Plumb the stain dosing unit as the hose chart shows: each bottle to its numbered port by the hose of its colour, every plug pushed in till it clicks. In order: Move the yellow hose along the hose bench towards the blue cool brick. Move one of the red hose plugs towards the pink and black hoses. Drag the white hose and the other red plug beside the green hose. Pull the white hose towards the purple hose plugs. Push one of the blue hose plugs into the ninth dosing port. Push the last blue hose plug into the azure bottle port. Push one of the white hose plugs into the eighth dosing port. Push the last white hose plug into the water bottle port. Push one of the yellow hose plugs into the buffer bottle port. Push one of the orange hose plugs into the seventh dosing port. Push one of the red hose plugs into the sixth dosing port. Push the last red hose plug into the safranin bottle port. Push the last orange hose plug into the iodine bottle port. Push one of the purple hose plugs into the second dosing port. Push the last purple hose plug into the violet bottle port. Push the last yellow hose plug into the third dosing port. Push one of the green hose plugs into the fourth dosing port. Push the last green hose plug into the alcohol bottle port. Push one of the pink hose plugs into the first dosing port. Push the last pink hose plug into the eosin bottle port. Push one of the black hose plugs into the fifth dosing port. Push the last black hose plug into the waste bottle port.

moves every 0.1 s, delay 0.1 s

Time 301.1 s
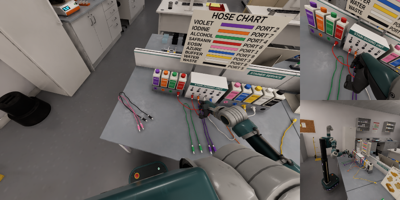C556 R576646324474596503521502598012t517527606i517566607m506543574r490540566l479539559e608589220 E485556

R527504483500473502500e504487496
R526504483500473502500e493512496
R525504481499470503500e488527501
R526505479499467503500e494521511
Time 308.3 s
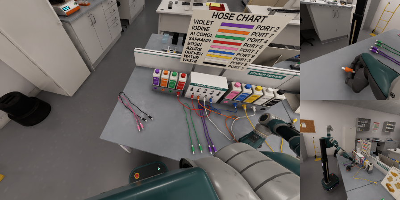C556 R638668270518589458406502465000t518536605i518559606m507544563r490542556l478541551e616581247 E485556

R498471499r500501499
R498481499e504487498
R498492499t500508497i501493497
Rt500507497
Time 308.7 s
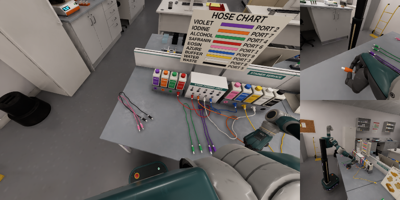C556 R638659270518589458406503465001t518536605i518559607m507545563r490543555l478542550e619573244 E485556

hold
hold
R488495508501511501500
R477492517502523501500
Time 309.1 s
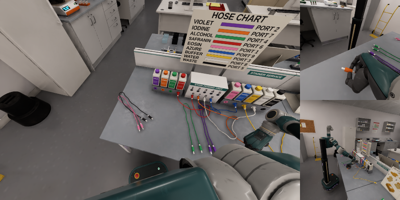C556 R638659270517589458406502466001t517536606i518559607m507545563r490543555l478542550e619572244 E485556

R470491524504530501500
R469491525504531500500t501508496i501492496
R468490525504532500500t502510495i502490495e496508481
R468490525504532500500t502512494i502489494e492515476
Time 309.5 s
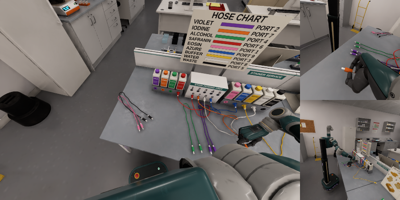C556 R626656280499591459400502506001t518536606i518559607m507545563r490543555l478542550e618576239 E485556

R468490525504532499500t502513493i503487493e488522472
R467490525504532498500t502515492i503486492e482532469
R467490525504532498500t502515491e481528470
R468490525504532498500i501485491e481523472
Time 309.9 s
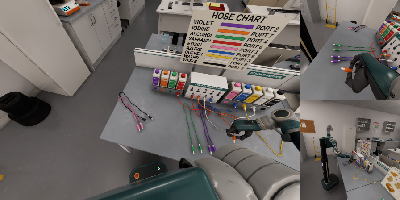C556 R613652291485593468413503549001t518536606i519559607m507545563r490543555l478542550e613584228 E485556

R468490525503532498500t502514492i503487492e478525475
R468491526503532497500t502515491i503486491e476526477
R468491526503532497500t502514493i503487493
R468490525502532496500t501511494i502489494
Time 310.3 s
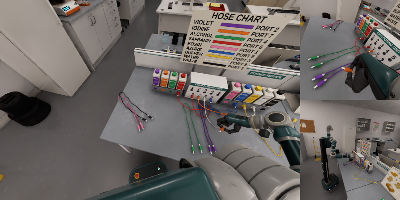C556 R600649302477595481443503582000t518536605i518559607m507545563r490543555l478542550e604594217 E485556

R467491524502532496500t502513493i503488493
R466491524502532497500t502515492i503486492
R465492525501532498500t502515491i502485491
R465494526501532498500
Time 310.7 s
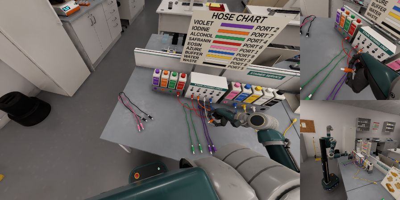C556 R587645313475597494484502599000t517536606i521559607m507545563r490543555l478542550e598599211 E485556

R465496527501533499500
R464499526501533500500e473538520
R463501526501533502500
R463504526501532503500
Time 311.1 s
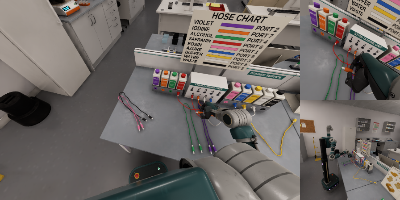C556 R573644323476597505529502596000t518536605i518558607m507545563r490543555l478542550e590610215 E485556

R462506527502532503500
R462507527503532503500
R461508526504532503500e443530534
R461508526504532503500e460519536
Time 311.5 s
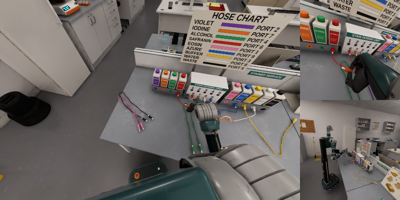C556 R558646335476595520568502573000t518536605i518558607m507545563r490543555l478542550e569628228 E485556

R461508526504532503500e473511541
R462509526505532502500e478507545
R461509525505532501500e477504549
R460509526505532501500e472501552
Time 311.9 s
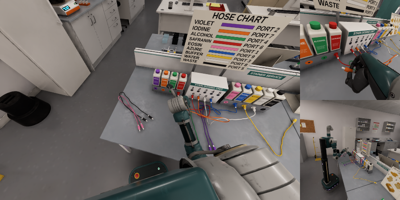C556 R543650346486593535593501536000t518536605i518558607m507545563r490543555l478542550e555634244 E485556

R460510527505532501500e457499549
R460513527506531500500e444495544
R460518528505529500500t502513493i503487492e440490540
R463523529504524499500t502512494i502489493e452485542
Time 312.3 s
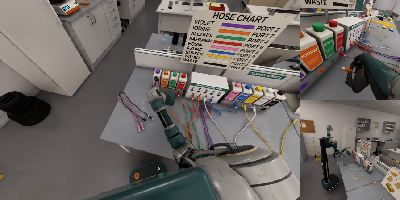C556 R528655358503590544600500493000t518536605i518558607m507545563r490543555l478542550e539634263 E485556

R478525526503516500500i502488493e476485537
R494523521t502514493i503486492e493489526
R503514511t502515492i503486491
R502505503500500500500
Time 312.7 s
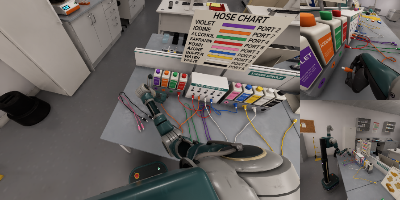C556 R522665368513588546596500473000t518536606i518558607m507545563r490543555l478542550e526628277 E485556

Rt502513493i503487492
Rt501509496i501491495
Rt501506498i501494497
hold
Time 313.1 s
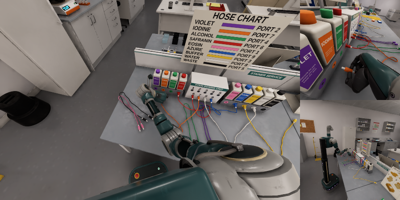C556 R522665368513588546596500473001t518536606i518559607m507545563r490543555l478542550e526628278 E485556

hold
hold
hold
R501499499
hold
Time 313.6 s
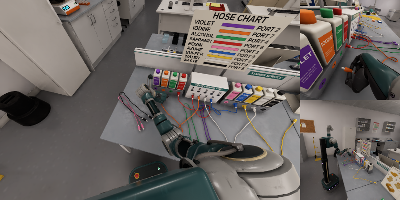C556 R522665368513588546596500474001t518535606i518559607m507545563r490543555l478542550e526628278 E485556

hold
hold
R502500505
R504501511
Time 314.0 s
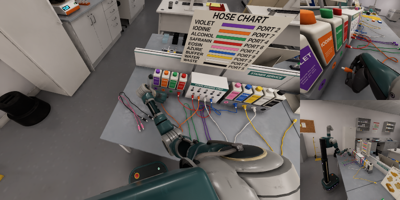C556 R522665368513588546596500474001t518535606i518559607m507545563r490543555l478542550e526628278 E485556

R504500513500499499500
R503499511
R502499508
R502499507
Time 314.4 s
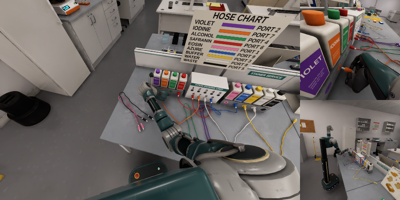C556 R524665373513588546597499474001t518535606i518559607m507545563r490543555l478542550e526626282 E485556

R501499506
R501499505
hold
R500498502t502508496i502493496
